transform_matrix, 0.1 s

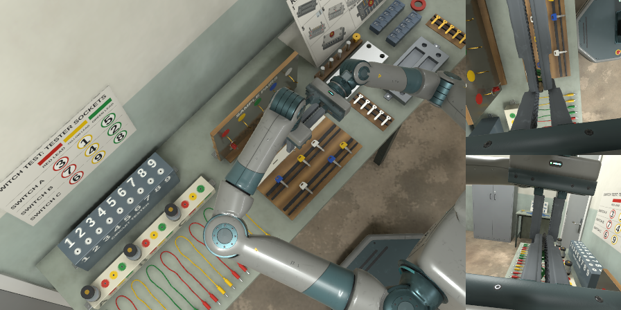R 567 50 354, 0 100 0, 100 0 0, 6. L 567 77 321, 0 0 -100, -100 0 0, 16. Base. Camera 185 508 1813, 30 -19 -94, -71 -70 -8
right matrix: 0.003 1.000 0.002 0.567 0.000 -0.002 1.000 0.050 1.000 -0.003 0.000 0.354; gripper: 0.006
left matrix: -0.003 -1.000 -0.004 0.567 -1.000 0.003 -0.001 0.077 0.001 0.004 -1.000 0.321; gripper: 0.016
base: 0.000 0.000 0.000

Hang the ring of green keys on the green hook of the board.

right matrix: 0.004 1.000 0.002 0.568 0.001 -0.002 1.000 0.051 1.000 -0.004 -0.001 0.354; gripper: 0.000
left matrix: -0.003 -1.000 -0.006 0.567 -1.000 0.003 -0.003 0.077 0.003 0.006 -1.000 0.321
